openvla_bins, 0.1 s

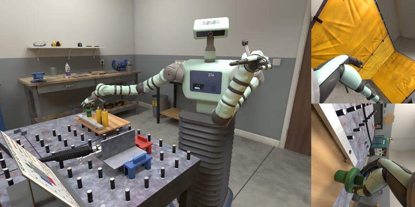R -513 27 1445, -28 60 75, -89 13 -43, 40, tips 12 13 105, 17 65 105, 3 66 105. L 279 -121 581, -86 22 -46, -50 -19 85, 81, tips 13 10 103, 18 -89 104, 3 -89 105. Base. Camera 1313, -1 -96 -28

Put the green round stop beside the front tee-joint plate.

128 128 128 129 129 128 95 128 130 128 128 126 128 128 126 128 128 128 128 128 128 128 255 128 128 128 128 128 128 128 128 128 128 128 128
